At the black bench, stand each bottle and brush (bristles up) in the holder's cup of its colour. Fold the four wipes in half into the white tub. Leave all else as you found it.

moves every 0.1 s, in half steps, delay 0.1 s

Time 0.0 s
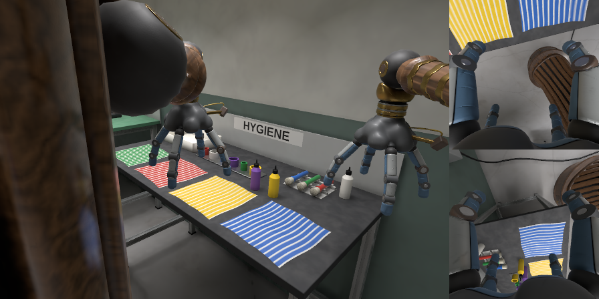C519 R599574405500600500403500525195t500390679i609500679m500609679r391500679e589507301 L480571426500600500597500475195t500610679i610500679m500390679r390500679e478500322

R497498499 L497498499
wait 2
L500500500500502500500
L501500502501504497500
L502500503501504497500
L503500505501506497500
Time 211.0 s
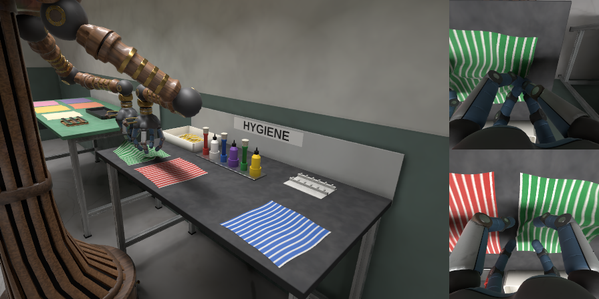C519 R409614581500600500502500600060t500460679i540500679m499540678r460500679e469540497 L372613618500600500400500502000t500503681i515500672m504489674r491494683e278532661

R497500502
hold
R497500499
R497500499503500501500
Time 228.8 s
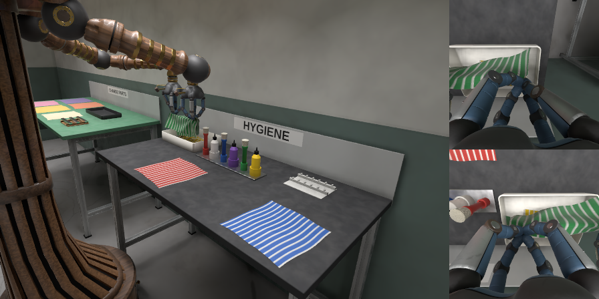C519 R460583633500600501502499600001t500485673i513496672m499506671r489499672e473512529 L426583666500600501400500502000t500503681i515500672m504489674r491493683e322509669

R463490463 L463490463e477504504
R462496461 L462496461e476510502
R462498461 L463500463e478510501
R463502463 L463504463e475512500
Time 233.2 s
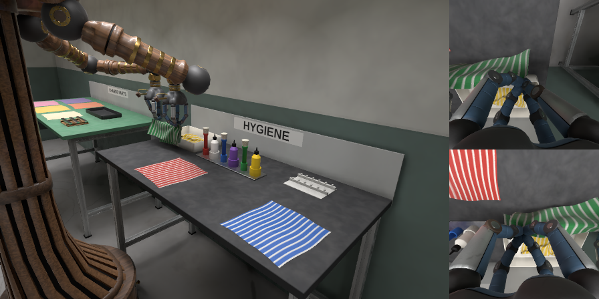C519 R439589613500600500502500600001t500485673i513496672m499506671r489499672e475521515 L406589646500600500400500502000t500503681i515500672m504489674r491493683e304517670

hold
hold
hold
hold
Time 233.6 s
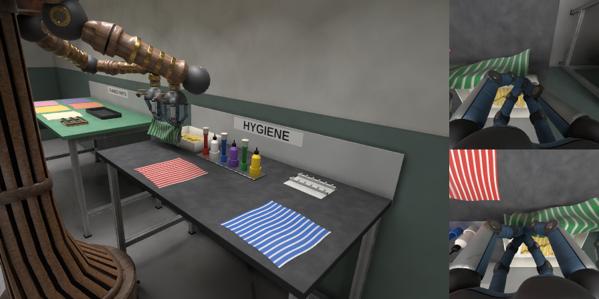C519 R439589613500600500502500600001t500485673i513496672m499506671r489499672e475521515 L406589646500600500400500502000t500503681i515500672m504489674r491493683e304517670

R502504499 L502504499
R503510501 L503510501
R504516503 L504516503
R506520503 L505520504
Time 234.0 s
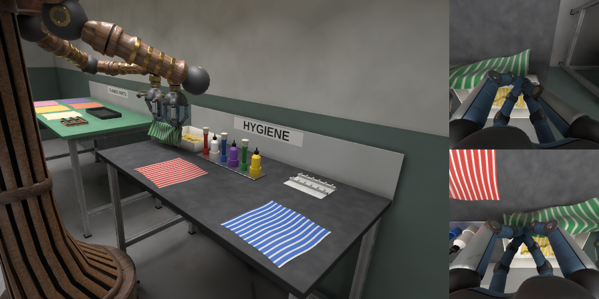C519 R440591613500600500502500600001t500485673i513496672m499506671r489499672e475522515 L406590647500600500400500502000t500503681i515500672m504489674r491493683e305518669

R507526505 L507526505
R509528509 L512528509
R517528514 L517526514
R521522518 L519522517e521500497
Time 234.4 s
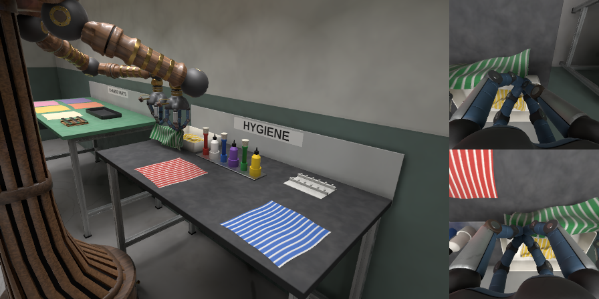C519 R442597615500600500502500600001t500485673i513496672m499506671r489499672e474524516 L409596649500600500400500502000t500503681i515500672m504489674r491493683e306520668

R522516520 L522518520
R523514521 L523514521
R523512521 L523512521
R525510520e496492521 L523510521
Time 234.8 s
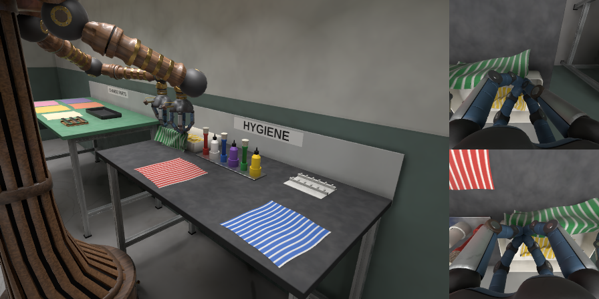C519 R447601621500600500502500600001t500485673i513496672m499506671r489499672e472524519 L414601654499600500400499502000t500503681i515500672m504489674r491493683e310520667

R525512520 L523510521
R524512523 L524510523
R524512523 L526512522
R525512520 L523512521
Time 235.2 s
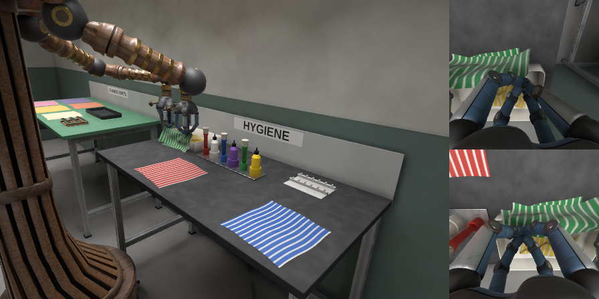C519 R453604626500600500502500600001t500485673i513496672m499506671r489499672e471523523 L420604659499600500400499502000t500503681i515500672m504489674r491493683e315521667

R523512521 L523512521
R523512521 L523512521e532494496
R523512521 L523512521
R523512521 L523512521
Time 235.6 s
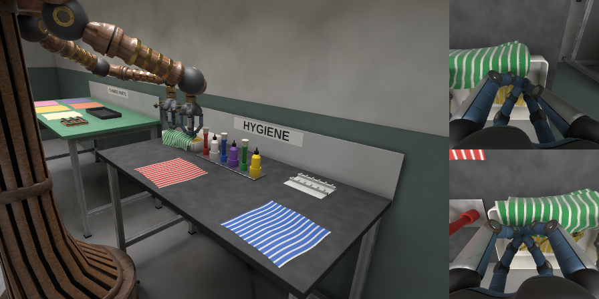C519 R458607631500600500502500600001t500485673i513496672m499506671r489499672e469523527 L425607665500600500400500502000t500503681i515500672m504489674r491493683e321520665

R523514521e486492528 L523514521
R522516520 L524516519
R522516520 L522516520
R522518520 L522516520m496513492
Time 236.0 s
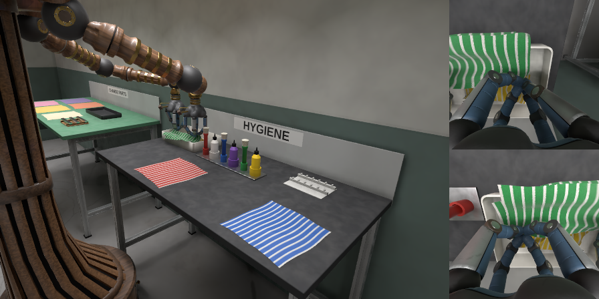C519 R464611636499600500502500600001t500485673i513496672m499506671r489499672e467522532 L431611670499600500400499502000t500503681i515500672m504489674r491493683e327520664

R522516520 L523516521
R522516520 L522516520
R522516520 L522514520
R522514520 L522514520
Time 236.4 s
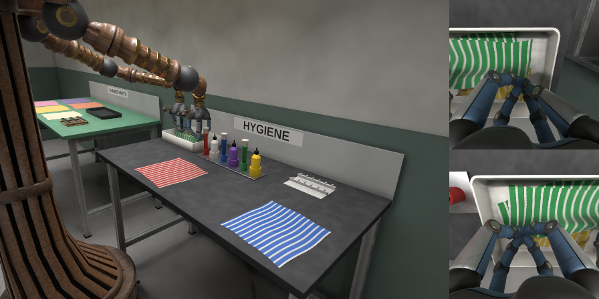C519 R469615642499600500502500600001t500485673i513496672m499506671r489499672e463522538 L436615675499600500400499502000t500503681i515500672m504489674r491493683e334521661

R519510517 L519512517
R515506515 L515508515
R512504509 L513502511
R507502505 L508500507
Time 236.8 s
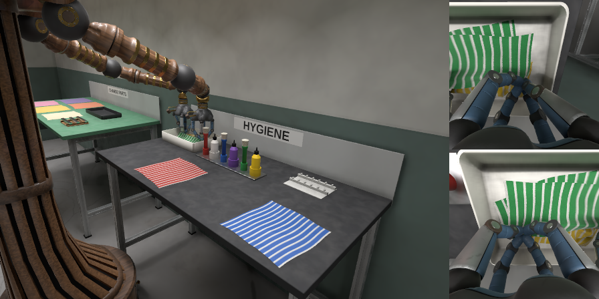C519 R473618646499600500502500600001t500485673i513496672m499506671r489499672e458521544 L440618679500600500400500502000t500503681i515500672m504489674r491493683e340521658

R505500502
L499498498502500499500
L499498498
hold
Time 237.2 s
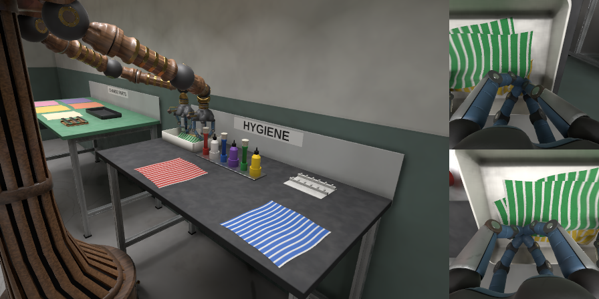C519 R474618647500600500502500600001t500485673i513496672m499506671r489499672e457521546 L441618680500600500400500502000t500503681i515500672m504489674r491493683e341521658

R498496497 L498496497
R496488493 L497488495
R493478492 L494478494e505488504
R491466489e511484496 L491466491e499482510
R488456486 L487456489
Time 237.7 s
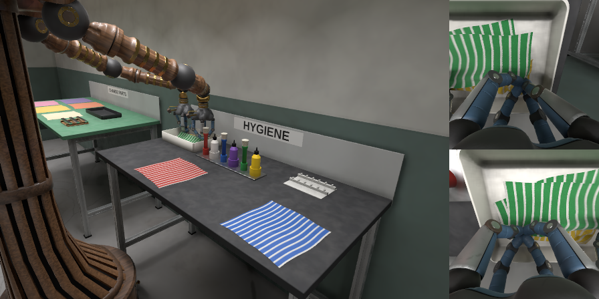C519 R474616646500600500502500600001t500485673i513496672m499506671r489499672e459521545 L441616679500600501400500502000t500503681i515500672m504489674r491493683e340520659

R486444487 L485444485
R483436486 L482436485
R480432484 L478432485
R479434482e519476489 L477434483e483474519
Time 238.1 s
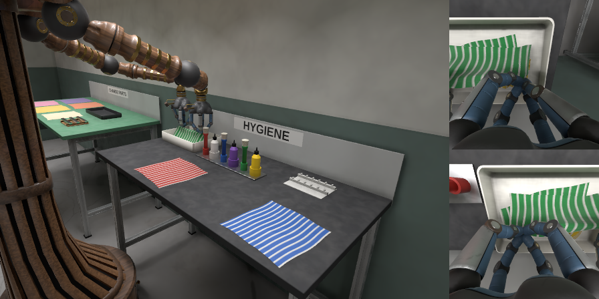C519 R471605644500600501502499600001t500485673i513496672m499506671r489499672e464517540 L438604677500600501400500502000t500503681i515500672m504489674r491493683e334516663

R473438481e518476492 L473438481e480472518
R467442477e515482490 L466442480
R460446474 L460448474
R456452470 L456452470
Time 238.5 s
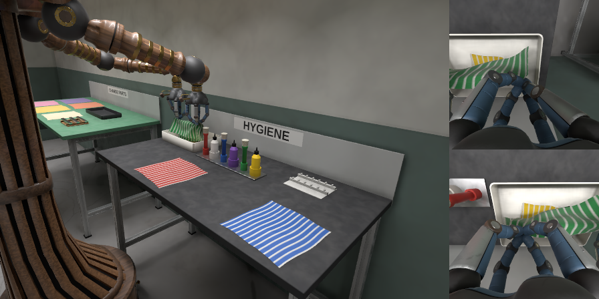C519 R465591640500600501502499600001t500485673i513496672m499506671r489499672e470513535 L431591673501600501400501502000t500503681i515500672m504489674r491493683e327510668

R450464464 L450462464
R450474459 L450474459
R450484455e509506479 L450486455e464502506
R449492450e510508476 L449494450e466504505
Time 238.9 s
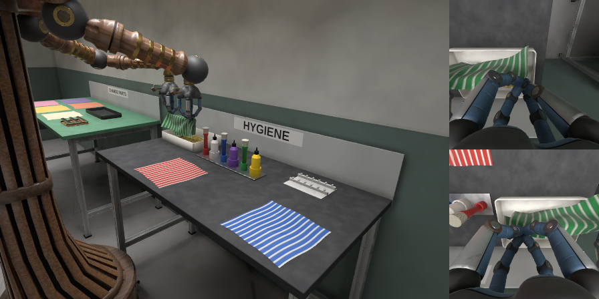C519 R454583633501600501502499600001t500485673i513496672m499506671r489499672e473513529 L421583666501600501400501502000t500503681i515500672m504489674r491493683e316510671

R449500449e507514476 L449498450e466512501
R449504449e503518477 L449502449e467516498
R451506449e502520478 L449506450e467514498
R449508450e500520479 L449508450
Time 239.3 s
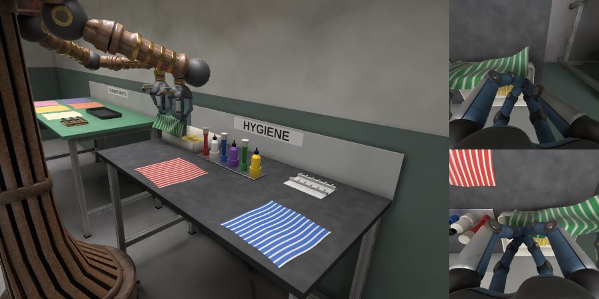C519 R443582622501600501502499600001t500485673i513496672m499506671r489499672e475515522 L410582656501600501400501502000t500503681i515500672m504489674r491493683e306512671

R451510449 L449510450
R452510451 L451512449
R449514450 L451514449
R449514450 L450514452
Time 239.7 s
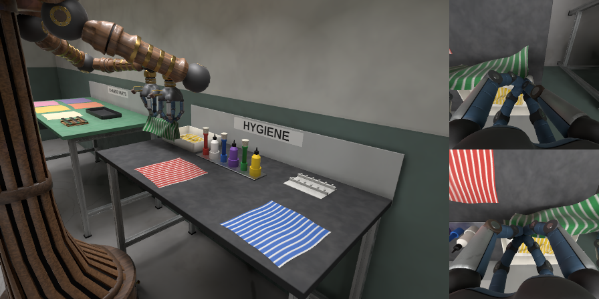C519 R432584612500600501502499600001t500485673i513496672m499506671r489499672e475520516 L399585645501600501400501502000t500503681i515500672m504489674r491493683e297516670

R452514451e497518483 L450514452e471514493
R452516451e497516483 L452516451e474512494
R453520453e494522485 L453520453
R453526453e491526484 L454526455
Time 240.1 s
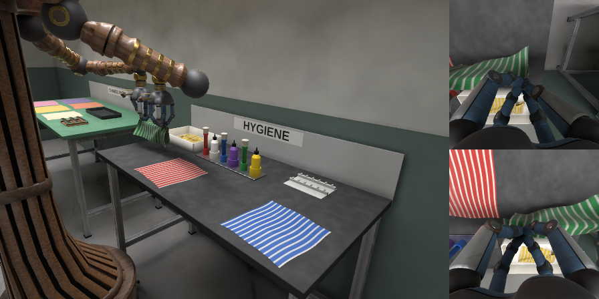C519 R421588601500600501502499600001t500485673i513496672m499506671r489499672e475525512 L388588635501600501400501502000t500503681i515500672m504489674r491493683e290519669

R457532455 L457532455
R459534459 L459534459
R467530466 L467528466
R477522476 L476520474
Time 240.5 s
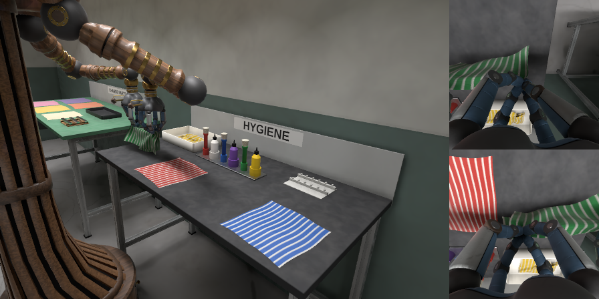C519 R413594593500600501502499600001t500485673i513496672m499506671r489499672e472531507 L380594626501600501400501502000t500503681i515500672m504489674r491493683e282524666

R489510488 L488510486
hold
hold
hold
